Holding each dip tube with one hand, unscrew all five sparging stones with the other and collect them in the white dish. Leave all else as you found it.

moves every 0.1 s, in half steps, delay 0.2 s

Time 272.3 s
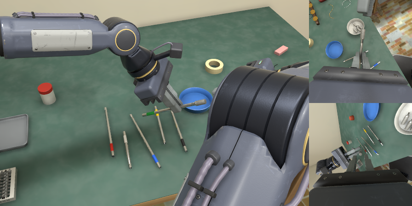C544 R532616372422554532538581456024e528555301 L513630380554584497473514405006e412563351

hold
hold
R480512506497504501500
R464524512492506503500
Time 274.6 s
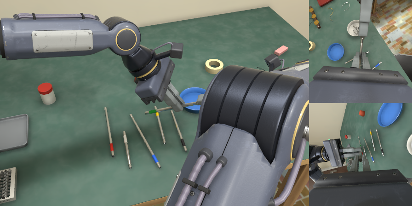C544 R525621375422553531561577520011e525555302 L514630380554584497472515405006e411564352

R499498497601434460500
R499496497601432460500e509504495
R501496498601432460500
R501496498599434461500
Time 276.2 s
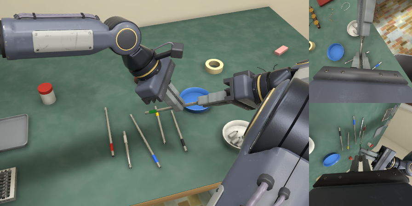C544 R525621375421553532440447440011e536555295 L514630380554584497472515405006e411564352

R501496498601432460500
R501496498601434460500
R501496498601434460500e515508491
R502496496595436464500
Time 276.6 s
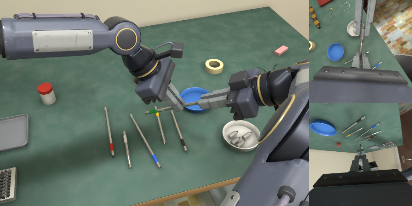C544 R525621375421553531474518405011e539556293 L514630380554584497472515405006e411564352

R501496498572452471500
R501496498548470482500
R501496498532480488500
R501498498529482489500
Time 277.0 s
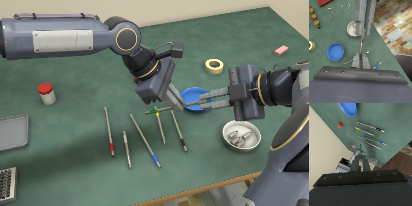C544 R525621375421553531514565426011e542557291 L514630380555584497472515405006e411564352

R501498498528482491500e525520487
R499498497526482490500e551538470
R502496496526484490500e561550462
R503496497519490493500e543542473
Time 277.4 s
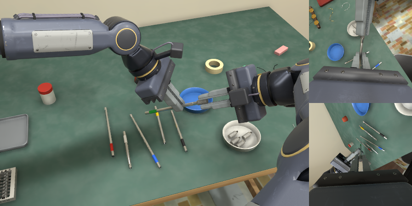C544 R525621375421553531529576443011e547560288 L514630380554584497472515405006e411564352

hold
hold
hold
R501496498500502500510
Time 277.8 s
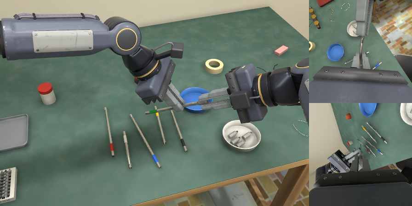C544 R525621375421553531534580451011e552565284 L514630380554584497472515405006e411564352

R501496498500502500508
hold
hold
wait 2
R496500498479514508500
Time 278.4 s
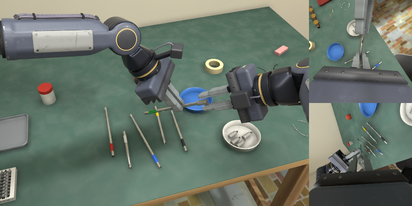C544 R526621375422553532534580451019e552565284 L513630380554584497472515405006e411564352

R496500498441540524500
R496498498412560535500
R496498498400566541500
R496498498400566541500
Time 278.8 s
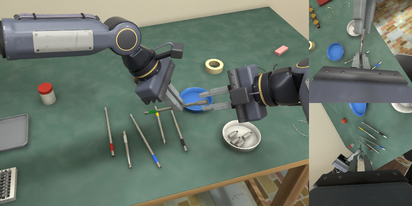C544 R526621375422553532508560421019e551563285 L514630380554584497472515405006e411564352

R498500499400568541500
R498498499401566539500
R498498499400568541500
R496498498399568540500
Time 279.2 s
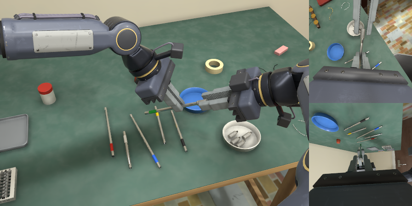C544 R525621375421553532457491410019e547561287 L514630380554584497472515405006e411564352

R497498497399568540500
R496498498399566540500
R498500499403566540500
R496500498403566540500
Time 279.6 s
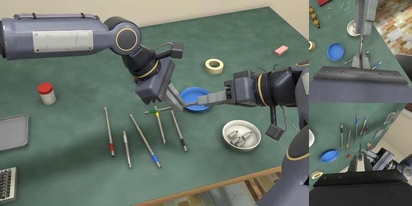C544 R525621375421553532439423478019e544558289 L514630380554584497472515405006e411564352

R497498497400568541500e479494517
R496498498400566541500
R498498499401566539500
R498500499401566539500
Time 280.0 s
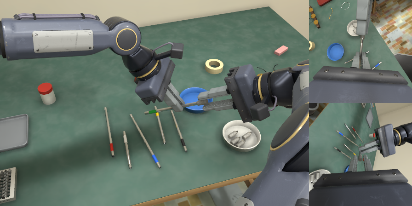C544 R525621375421553532467420550019e540557292 L514630380554584497472515405006e411564352

R496498498401566539500
R496498498401566539500
R498498499401568539500
R498500499401568539500
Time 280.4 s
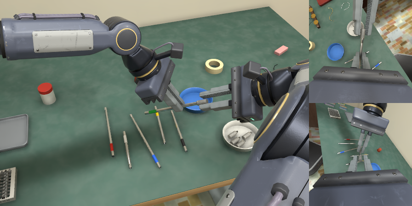C544 R525621375421553532520473594019e537556294 L514630380554584497472515405006e411564351

R499500497400568541500
R497498497400566541500
R498498499401566539500
R498498499401568539500e482502516
